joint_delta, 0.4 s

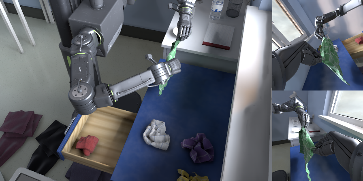R joints 95 69 -86 111 133 -53 -5, 446 -153 365, -31 50 -81, 70 70 17, 0, tips 12 34 105, 18 44 106, 3 41 107, -11 38 102, -23 40 92. L joints 79 55 -68 115 117 -46 -17, 447 50 366, -6 -46 -89, -31 85 -42, 0, tips 11 -35 105, 18 -43 106, 2 -43 106, -11 -38 102, -24 -39 92. Torso joints 565. Base. Camera 606 -992 1217, -23 60 -77, 95 32 -3

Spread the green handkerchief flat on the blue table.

R500502500499501500500500t503524489i498485494m501492496r500500500l500501500 L500501500500501498499500t504477490i498514494m502509495r500500500l500500500 B500500500
